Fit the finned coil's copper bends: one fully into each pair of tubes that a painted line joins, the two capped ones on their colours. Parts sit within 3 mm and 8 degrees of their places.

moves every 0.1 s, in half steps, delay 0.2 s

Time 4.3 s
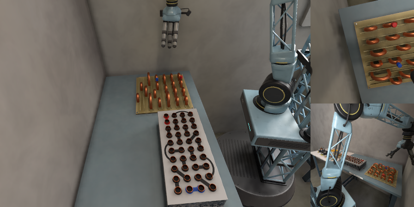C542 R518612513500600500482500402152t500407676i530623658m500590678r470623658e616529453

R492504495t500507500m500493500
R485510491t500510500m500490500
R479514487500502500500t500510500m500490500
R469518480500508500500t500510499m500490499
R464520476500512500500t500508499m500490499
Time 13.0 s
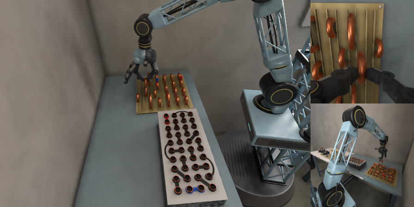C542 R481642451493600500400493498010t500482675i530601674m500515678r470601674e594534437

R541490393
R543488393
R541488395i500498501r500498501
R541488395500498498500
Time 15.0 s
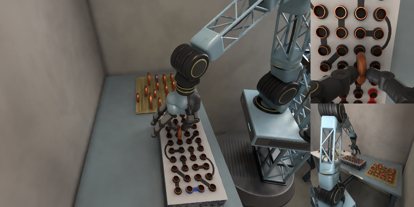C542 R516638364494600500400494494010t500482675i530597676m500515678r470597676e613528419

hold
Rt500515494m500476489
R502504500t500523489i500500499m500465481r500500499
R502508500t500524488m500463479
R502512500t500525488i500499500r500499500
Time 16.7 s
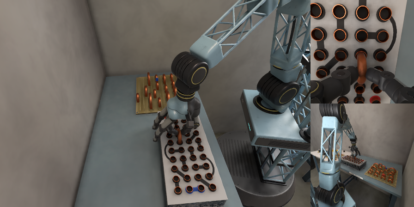C542 R516645364493600500400493494008t500483675i530595676m500514677r470595676e612529418

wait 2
R500504500t500515494m500476489
R500500500t500503499m500495499
Rt500499500m500501500
R502496502
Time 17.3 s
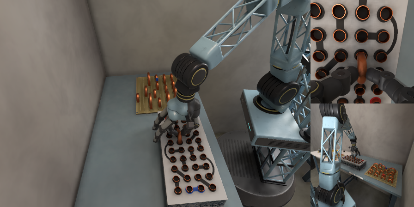C542 R516645364493600500400493494009t500482675i530595676m500515678r470595676e611529418

R502484502t500500499
R498470506t500499499m500500499
R488464529t500496500m500503500
R478468561t500491500i500513493m500508500r500513493
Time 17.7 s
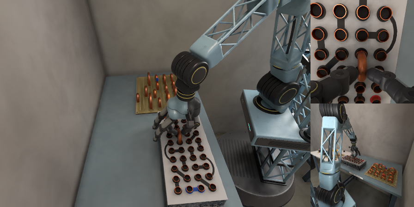C542 R516643364494600500400494494012t500481675i530595676m500517678r470595676e612528418

R468482590t500490501i500517491m500510501r500517491
R463498604i500520488r500520488
R459510609500502500500i500516489m500505500r500516489
R458512613i500513490r500513490
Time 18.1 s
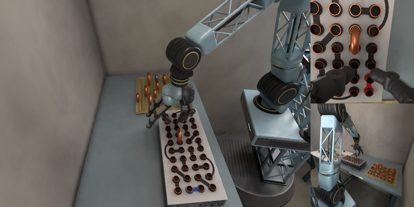C542 R510638380493600500400493494029t500473675i530610668m500525678r470610668e614528422

R460510612i500510492r500510492
R460510612
R461510610502502500500
R458512611
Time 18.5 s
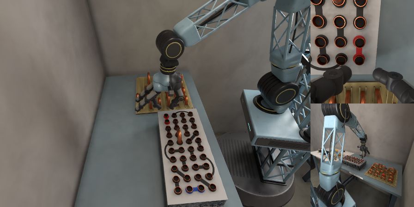C542 R503641400494600499400494495033t500471676i530623659m500527678r470623659e612528425

R458512611500502502500
R458510611500502502500
R460510612
R461512610
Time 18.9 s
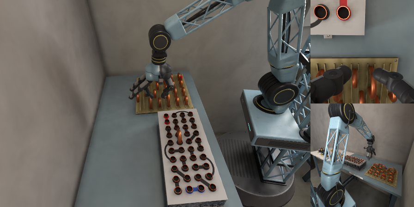C542 R493643425493600499400493497033t500471676i530624657m500527678r470624657e605530431

R460512612
R460512612500502502500
R459518609
R461524606
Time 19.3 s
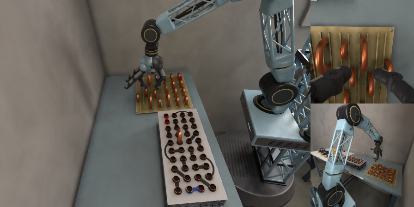C542 R486645445493600500400493497033t500471676i530624657m500527678r470624657e599532435

R468540586502502500500
R478552563
R488548533
R495534514
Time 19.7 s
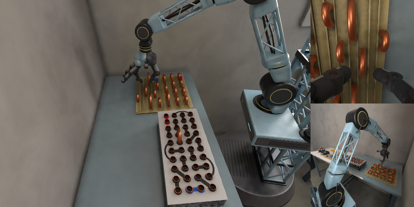C542 R479651465493600499400493498033t500471676i530624657m500527678r470624657e589537442

R500516500
hold
hold
hold
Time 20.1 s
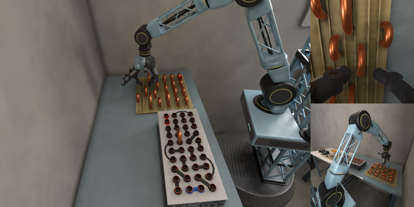C542 R477658468493600500400493498033t500471676i530624657m500527678r470624657e585540445

R500516500t500503500m500497500
R500530498t500504500m500496500
R500534498t500504500m500496500
R500524500t500504500m500496500
R500512500t500504500m500496500
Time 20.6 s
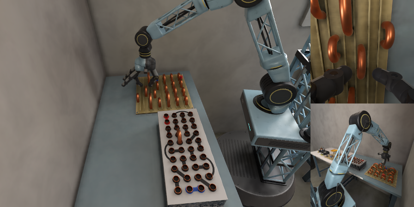C542 R477661467493600500400493498030t500473676i530624657m500525678r470624657e584540445

Rt500504500m500496500
Rt500504500m500496500
Rt500504500m500496500
Rt500504500m500496500
